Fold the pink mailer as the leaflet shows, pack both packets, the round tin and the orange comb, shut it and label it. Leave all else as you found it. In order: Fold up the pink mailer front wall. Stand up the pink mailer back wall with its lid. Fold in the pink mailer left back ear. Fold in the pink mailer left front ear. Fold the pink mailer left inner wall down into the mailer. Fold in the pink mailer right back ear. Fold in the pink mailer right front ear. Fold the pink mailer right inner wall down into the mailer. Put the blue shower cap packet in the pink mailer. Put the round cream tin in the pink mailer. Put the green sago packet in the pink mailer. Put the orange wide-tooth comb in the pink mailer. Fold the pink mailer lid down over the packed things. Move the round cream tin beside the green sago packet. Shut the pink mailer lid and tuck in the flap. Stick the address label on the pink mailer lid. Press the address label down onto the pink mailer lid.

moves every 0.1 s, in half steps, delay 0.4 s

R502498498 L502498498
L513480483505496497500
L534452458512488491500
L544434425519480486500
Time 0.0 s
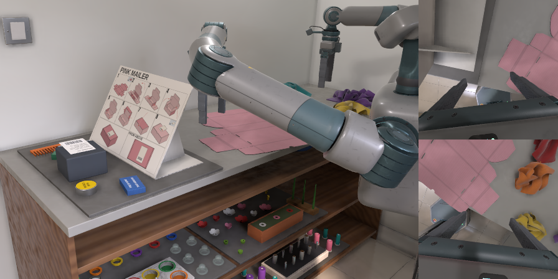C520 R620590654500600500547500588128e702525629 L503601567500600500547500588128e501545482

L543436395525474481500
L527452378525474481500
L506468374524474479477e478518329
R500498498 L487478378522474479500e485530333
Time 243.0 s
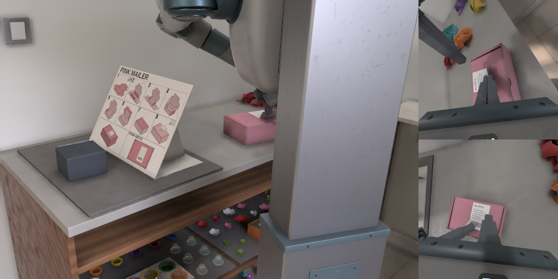C520 R567600642462592507580528553000e650498587 L560612624520572566540556427000e474521563

R426560481 L500492490
R412572478500502500500 L502492479
R422568480 L501492477
R452562484
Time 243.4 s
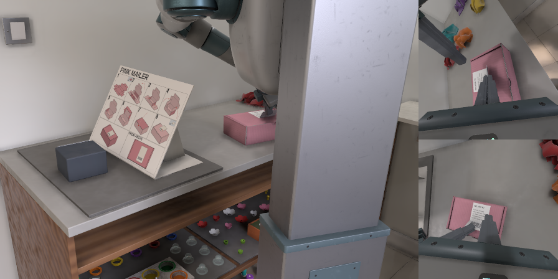C520 R566601642462592507580529553000e649498588 L560613624520572566540556427000e474521563

R480542492
R495524495 L499496496500500500513
hold
L501498496
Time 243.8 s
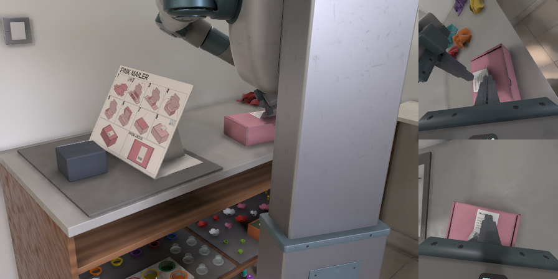C520 R553612640462592507580529552000e639504592 L560612622521573565541554427000e474521563

hold
hold
R497504496
R497506496
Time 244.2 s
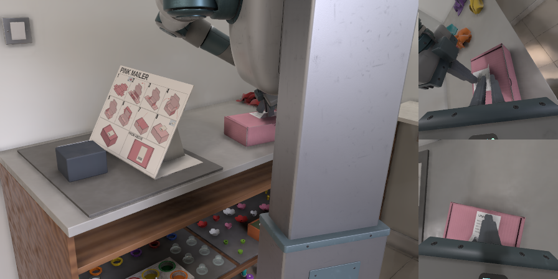C520 R552616639462592508580529552000e637507593 L560612621520573565541554427014e473521563

L494490491
L492478481
L488468472
L489462466
L485446460
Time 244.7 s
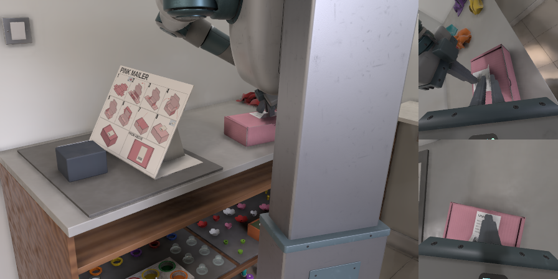C520 R552616639462592508580529552000e636508593 L561612621521573565541554426014e474521563

L484420454
R499496496e494494501 L480402445
R500480492e502484500 L479394437
R511474473e523486493 L477394429
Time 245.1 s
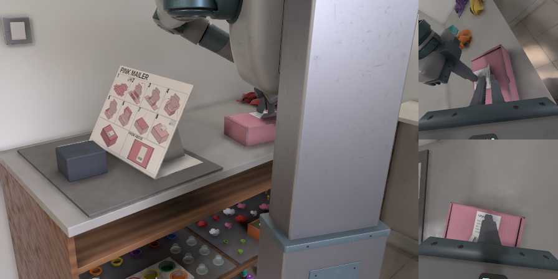C520 R552616639462592508581529552000e636508593 L559608618521573565541554427014e471518564

R524476448e548492484 L476396423500500500540
R531494442e551508481 L482416432500500500540
R524518456e528518488 L489446455500500500540
R510528478e504522497 L494476479500500500517
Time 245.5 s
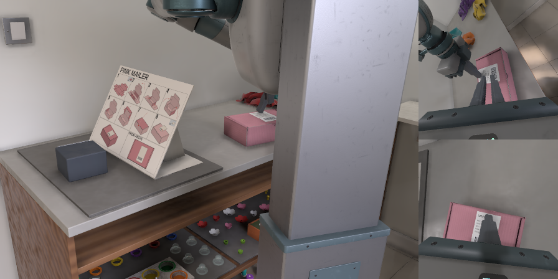C520 R552616639462592508580529552000e636506593 L557594610521573565541554427014e466508564

Re492518502
R497502496
R500480492
R511472473
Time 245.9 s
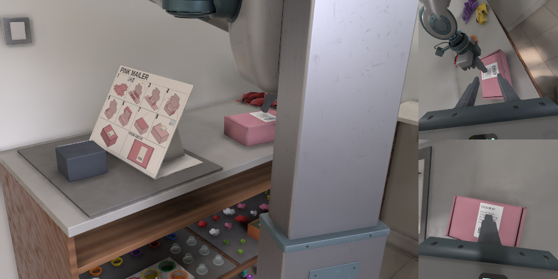C520 R556614632462592508581529552000e643506590 L553580599521573565541554427062e462498563

R525476446 L501498496
R532496438
R523520454
R511528475
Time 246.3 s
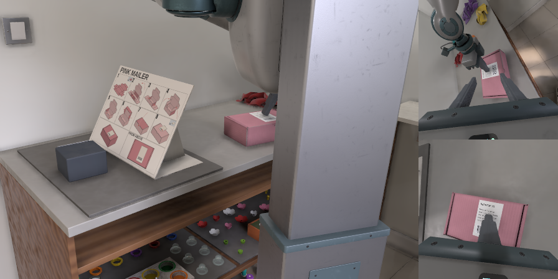C520 R556616631462592508581529552000e643506590 L553580599521573565541554427071e461497563

hold
R497500496
R498480498502500500540
R504452497502500500540
